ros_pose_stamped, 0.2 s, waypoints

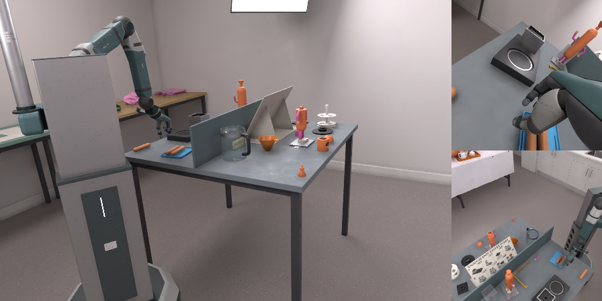R 315 -409 89, 10 4 -99, 36 -93 0, 15, tips 15 26 125, 15 67 126, 6 44 74. Base. Camera -1391 61 536, 85 -42 -31, -46 -88 -7
pose: {position: {x: 0.3146, y: -0.4094, z: 0.0893}, orientation: {x: -0.982, y: -0.182, z: -0.054, w: 0.010}}
gripper: {position: 0.0145}
thumb: {thumb_x: 0.0150, thumb_y: 0.0261, thumb_z: 0.1246}
index: {index_x: 0.0154, index_y: 0.0673, index_z: 0.1258}
middle: {middle_x: 0.0062, middle_y: 0.0439, middle_z: 0.0744}
base: {forward: 0.0000, left: 0.0000, turn_left: 0.000}

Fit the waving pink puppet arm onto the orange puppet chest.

pose: {position: {x: 0.3111, y: -0.4133, z: 0.0889}, orientation: {x: -0.983, y: -0.177, z: -0.054, w: 0.010}}
thumb: {thumb_x: 0.0157, thumb_y: 0.0265, thumb_z: 0.1246}
index: {index_x: 0.0153, index_y: 0.0676, index_z: 0.1258}
middle: {middle_x: 0.0063, middle_y: 0.0434, middle_z: 0.0741}
base: {forward: 0.0001, left: 0.0000, turn_left: 0.000}
